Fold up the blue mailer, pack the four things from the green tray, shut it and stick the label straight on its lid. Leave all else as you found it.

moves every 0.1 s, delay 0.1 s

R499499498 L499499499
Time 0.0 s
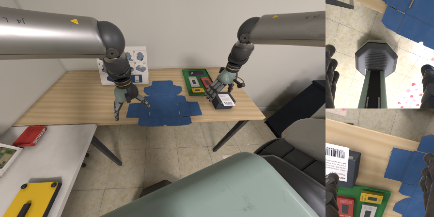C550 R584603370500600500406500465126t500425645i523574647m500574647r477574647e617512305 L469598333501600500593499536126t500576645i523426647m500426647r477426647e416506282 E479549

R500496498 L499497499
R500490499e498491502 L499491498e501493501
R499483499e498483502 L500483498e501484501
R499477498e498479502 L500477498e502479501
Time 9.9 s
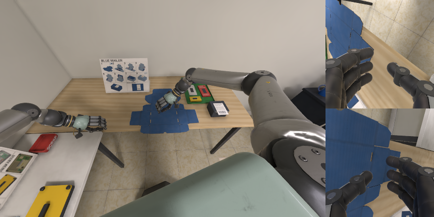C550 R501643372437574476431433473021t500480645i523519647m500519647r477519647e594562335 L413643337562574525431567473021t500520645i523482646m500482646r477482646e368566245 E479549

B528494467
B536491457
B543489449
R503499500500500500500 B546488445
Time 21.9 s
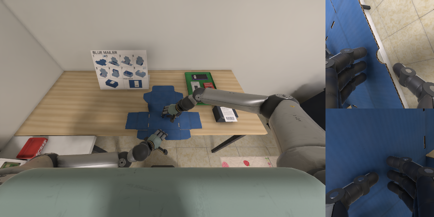C556 R511669351451586515418449525012t500489641i523519647m500519647r477519647e607581307 L501673311539574555458567439040t500530645i523472646m500472646r477472646e392615262 E500556

Rt500466508 L500500501
Rt500466507
Rt500465507
Rt500465507
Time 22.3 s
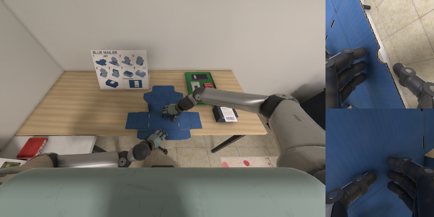C556 R511669351451586515418449525014t500487642i523519647m500519647r477519647e607581307 L501673312539574555458567439040t500530645i523472646m500472646r477472646e393615263 E500556

R502515498t500465507 L498500502t500496500i500503500m500503500r500503500
R503517498t500464507 L496500505t500495500i500505500m500505500r500505500
R503519498 L496497505
R503520498t500462506 L497492502t500495500i500505500m500505500r500505500
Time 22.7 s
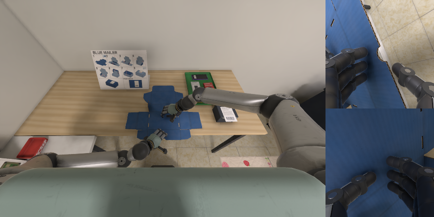C556 R511669351451586515418449525015t500486642i523519647m500519647r477519647e607581308 L500673313539574555458567439036t500528645i523474646m500474646r477474646e392614263 E500556

L499489500t500495500i500504500m500504500r500504500
Rt500461507 L500487501t500497499i500501500m500501500r500501500
R503519499t500460507 L500486502t500489496i500504499m500504499r500504499
L501486502t500480492i500509497m500509497r500509497e499496506
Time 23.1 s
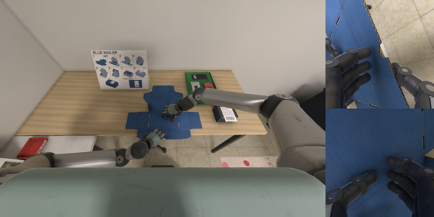C556 R511669352451586516418449525014t500487641i523519647m500519647r477519647e607581308 L500669313539574555458567439028t500524645i523479646m500479646r477479646e391613263 E500556

Rt500459507 L501485504t500478490i500510496m500510496r500510496
L500485505t500480492i500510497m500510497r500510497
Rt500458507 L501485507t500488495i500505499m500505499r500505499
Rt500458506 L501485507t500509504i500495503m500493504r500493504
